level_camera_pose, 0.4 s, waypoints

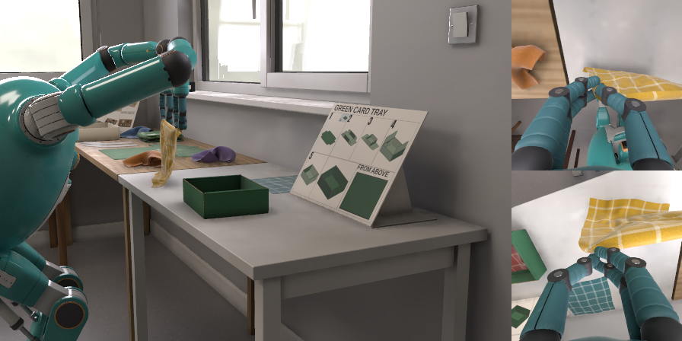R -236 170 1864, 0 100 0, -23 0 97, 0, tips 0 -4 146, 12 5 147, -12 1 147. L -302 169 2032, -2 100 -1, 36 0 -93, 0, tips 0 5 146, 12 -3 147, -12 -5 148. Base. Camera 365, 0 17 99, 100 1 0
R441543716500600500477500597000t500500500i500500500m500500500 L424542758498600499536500407000t500500500i500500500m500500500 B500500500

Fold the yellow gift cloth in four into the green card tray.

R437534711499600500477500597000t500511494i500490496m500490495 L419533754500600500536500407000t500488494i500510495m500511495
